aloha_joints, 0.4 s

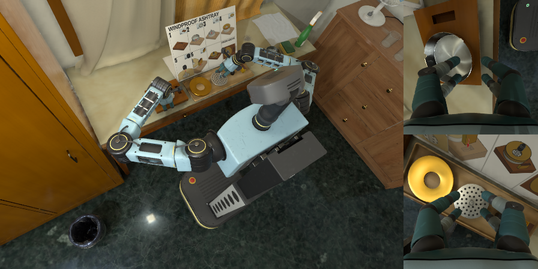R joints 51 62 -57 118 64 -73 113, 495 -208 869, 37 20 -91, 48 -88 0, 36, tips 19 -26 131, 19 26 131, -19 26 131, -19 -26 131. L joints 68 55 -78 115 72 -74 52, 466 153 850, 20 -21 -96, -97 11 -23, 35, tips 19 25 131, 19 -26 131, -19 -26 131, -19 29 131. Torso joints 642. Base. Camera -107 453 1903, 28 -31 -91, -52 -85 13
[1.190, 0.959, -1.360, 2.011, 1.261, -1.283, 0.901, 0.31, 0.019, 0.025, 0.131, 0.019, -0.026, 0.131, -0.019, -0.026, 0.131, -0.019, 0.029, 0.131, 0.893, 1.083, -1.003, 2.060, 1.119, -1.266, 1.966, 0.32, 0.019, -0.026, 0.131, 0.019, 0.026, 0.131, -0.019, 0.026, 0.131, -0.019, -0.026, 0.131, 0.642, 0.000, 0.000, 0.000]

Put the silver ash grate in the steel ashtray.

[1.289, 1.045, -1.230, 2.049, 1.454, -1.408, 1.065, 0.32, 0.019, 0.026, 0.131, 0.019, -0.026, 0.131, -0.019, -0.026, 0.131, -0.019, 0.026, 0.131, 0.854, 1.019, -1.039, 1.968, 1.047, -1.205, 1.944, 0.32, 0.019, -0.026, 0.131, 0.019, 0.026, 0.131, -0.019, 0.026, 0.131, -0.019, -0.026, 0.131, 0.643, 0.000, 0.000, 0.000]
